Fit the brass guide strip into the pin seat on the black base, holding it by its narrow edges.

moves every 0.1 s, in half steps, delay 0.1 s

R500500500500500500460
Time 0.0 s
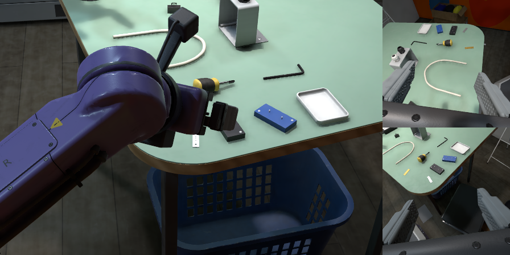C538 R503618413532560573593497462094e419619335 L457620581557551435418530452094e350620595

R498506515497502502460
R492514540493506507460
R487526572486510511467
R482534599482514516500
R478542618478518518500
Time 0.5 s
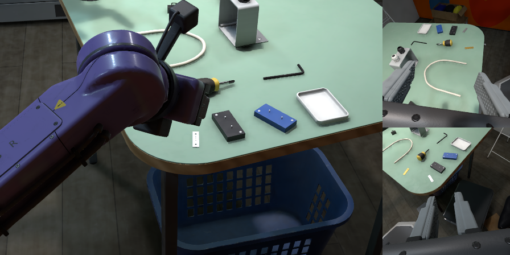C538 R502621420532565569591499459028e421616336 L457620581557551435418530452094e350620595

R474546628477520519500
R473550630475520520500
R472552631475520520500
R473552633475520520500
R473554633478520521500
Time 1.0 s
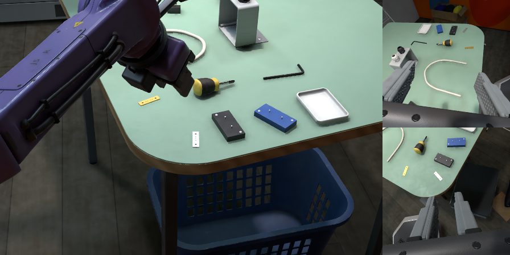C538 R497631446529580552585504447028e436597345 L457620581557551435418530452094e350620595

R472554631478520521500
R473556630478520521500
R472560629475520520500
R472562629475520520500
R471566627475520520500
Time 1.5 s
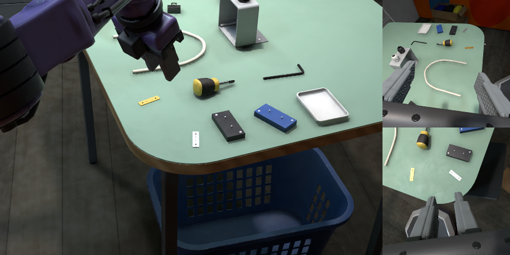C538 R492642473522592533575506434028e454579372 L457620581557551435418530452094e350620595

R470568625478520521500
R473574621478520521500
R472580617478520521500
R475590606477520519500
R476596593477520519500
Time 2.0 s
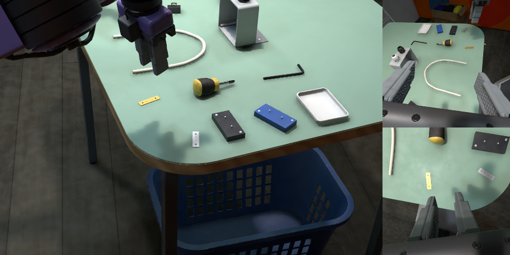C538 R487658498510599513564504423028e464579408 L457620581557551435418530452094e350620595

R481594571480516517500
R486582545485514514500
R491560523491508508500
R496532509496506505500
R499514503
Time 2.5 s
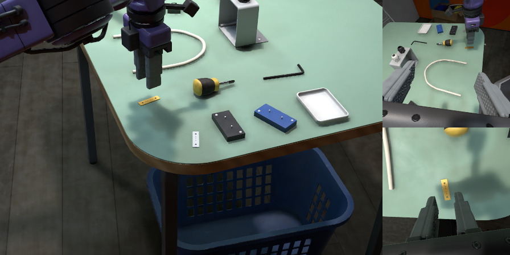C538 R483674510500600500556500417028e464591432 L457620582556551435418530452094e350620595

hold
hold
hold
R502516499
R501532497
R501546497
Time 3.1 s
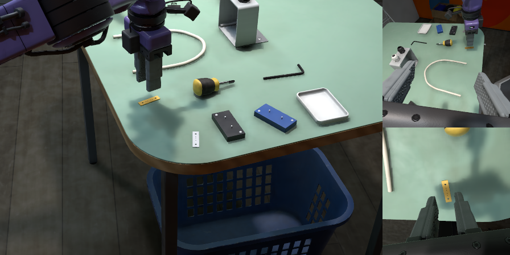C538 R483676510500600500555500417028e464593433 L457620581556551435418530452094e350620595

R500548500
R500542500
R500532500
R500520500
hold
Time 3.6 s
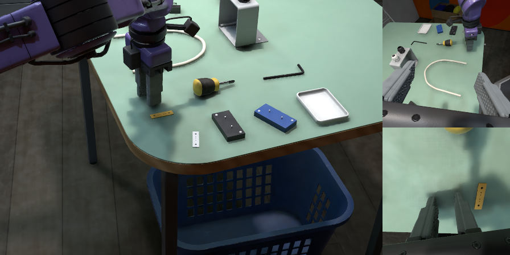C538 R484685510500600500555500417028e465598434 L457620582556551435418530452094e350620595

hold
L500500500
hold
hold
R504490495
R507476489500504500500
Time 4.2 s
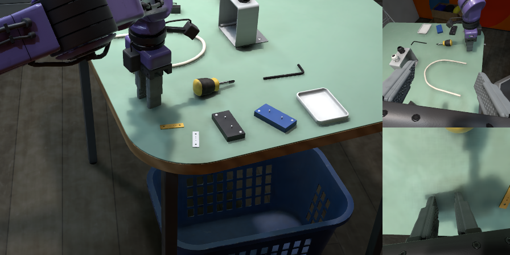C538 R484685510500600500555500417028e465599434 L457620581557551435418530452094e350620595

R516464473500516500500
R523464457500528500500
R532474442500538500500
R538486433500542500500
R542500431500542500500
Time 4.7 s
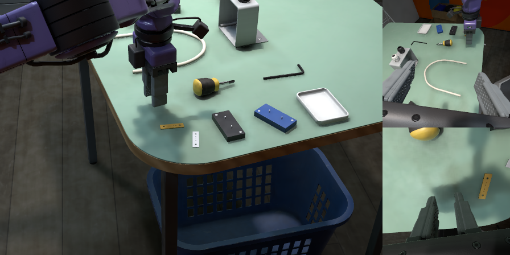C538 R488680502500600500541500409028e466594428 L457620582557550435418530452094e350620595

R538512433500542500500
R531522445500532500500
R524528456498522501500
R515530474
R508526486
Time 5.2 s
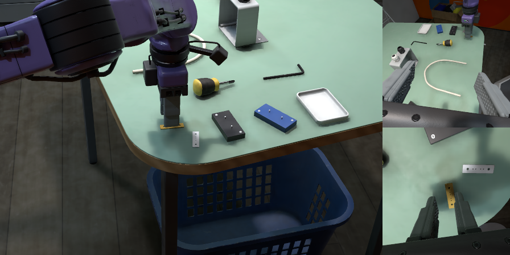C538 R495683491500600500519500402028e469594418 L457620581556551435418530452094e350620595

R503516493500502500500
R501508497
hold
hold
hold
R500502500500500500493
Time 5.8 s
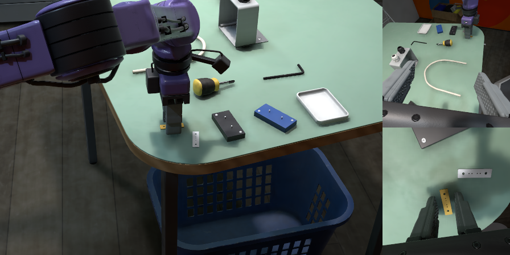C538 R495685490500600500517500401028e469596417 L457620581557551435418530452094e350620595

hold
R500502500500500500493
R500502500
R500502500500500500495
hold
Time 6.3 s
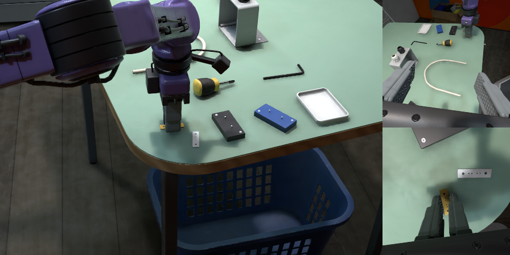C538 R495685489500600500517500401011e469596418 L457620581556551435418530452094e350620595

R500502500500500500496
hold
hold
R500502500500500500504
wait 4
R502490499500512500500
R506478498500524500500
R513466499500536500500
R519464500500544500500e494480502
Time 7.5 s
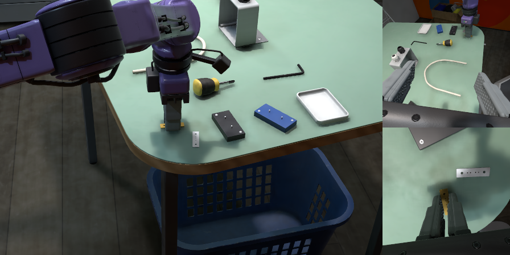C538 R496684489500600500512500401012e469595417 L457620582556551435418530452094e350620595

R526466500500548500500e494484506
R531472500500550500500e495488508
R535476499500552500500
R537480498500552500500
R538484500500550500500
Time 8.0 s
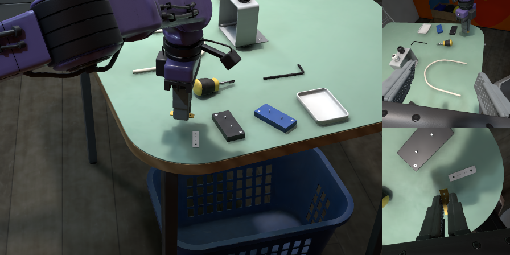C538 R501678489500600500478500402012e468592418 L457620582557551435418530452094e350620595

R539488499500550500500
R540490500500550500500
R542494499500550500500
R541496498500550500500
R541500498499550498500
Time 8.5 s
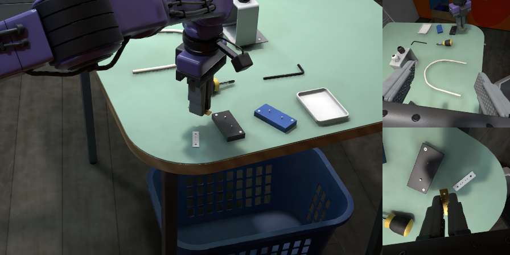C538 R509675489500600500445500417012e468594421 L457620581556551435418530452094e350620595

R541502498499552498500
R542506499499552498500
R540512500502550499500
R538516500502550499500
R528522499502544499500
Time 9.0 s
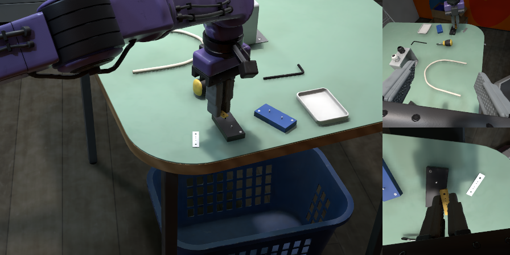C538 R518676489500600500418500442012e468598425 L457620582557551435418530452094e350620595

R522524498500538500500
R512520500500526500500
hold
hold
hold
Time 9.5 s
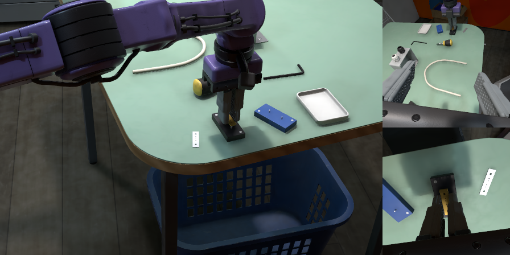C538 R522680489500600500407500464012e468603428 L457620582557551435418530452094e350620595

hold
R499502498
R499506498
R499508498
hold
R500504500
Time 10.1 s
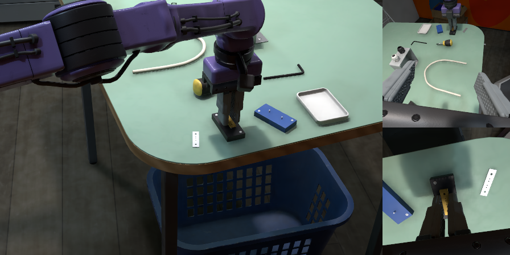C538 R522681489500600500407500464012e468603428 L457620581556551435418530452094e350620595

R500504500
hold
R500504500
R500506500
R500508500
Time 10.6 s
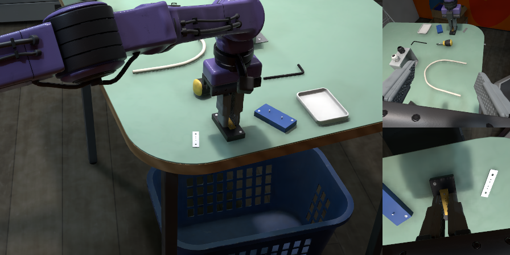C538 R522682489500600500407500464012e469604428 L457620581556551435418530452094e350620595

hold
R500502500
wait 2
R500502500500500500528
R500500500
hold
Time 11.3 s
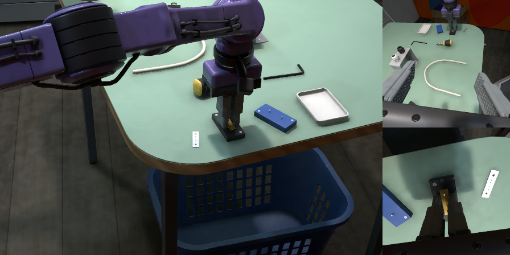C538 R522682489500600500407500464017e469604428 L457620581556551435418530452094e350620595

hold
hold
hold
R499490498
R499476498
R501454497504500495500
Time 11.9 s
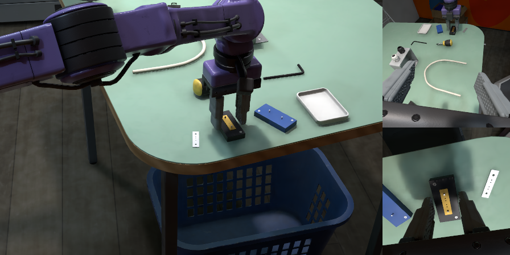C538 R522682489500600500407500464040e469604428 L457620581557551435418530452094e350620595

R501430497511500484500
R495414496519500474500
R490402495522500467500
R481400488524500466500e481408406
R476402484524500466500
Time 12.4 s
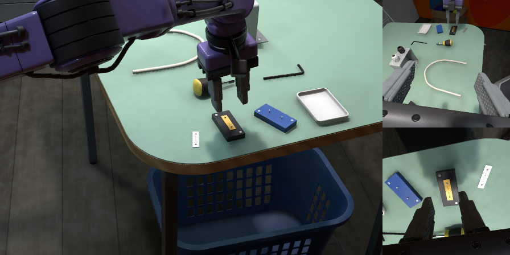C538 R521669488512599508407514465040e468592417 L457620582556551435418530452094e350620595

R469414481523500469500
R468430480521498473500
R473452484514498481500
R484474489508500490500
hold
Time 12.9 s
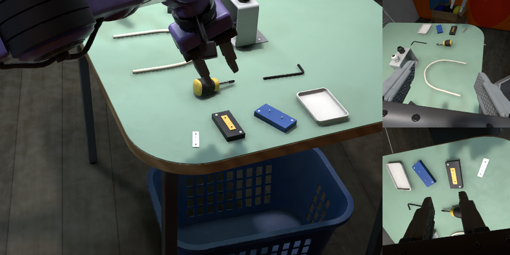C538 R516652485533592523413539469040e463577400 L457620581556550435418530452094e350620595

hold
R500500500500500500500
hold
hold
hold
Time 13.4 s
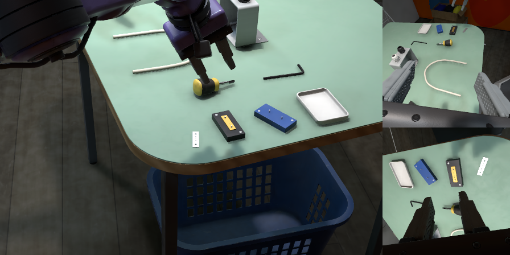C538 R515651484535591524414541470040e462576398 L457620582556551435418530452094e350620595

hold
hold
hold
hold
hold
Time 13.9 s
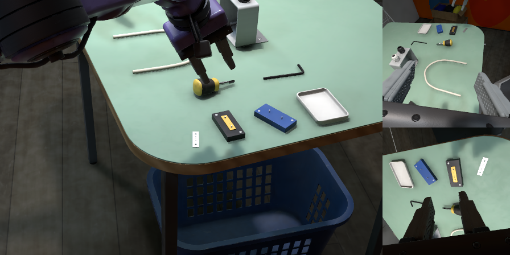C538 R515651484535591524414541470040e462576398 L457620582556551435418530452094e350620595

hold
hold
hold
hold
hold
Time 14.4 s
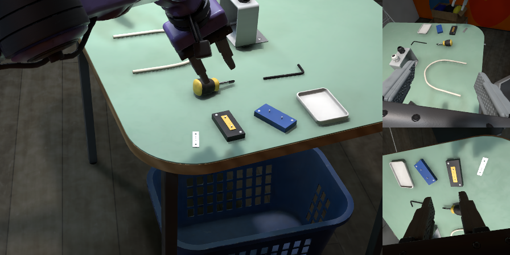C538 R515651484535591524414541470040e462576398 L457620581556551435418530452094e350620595

done
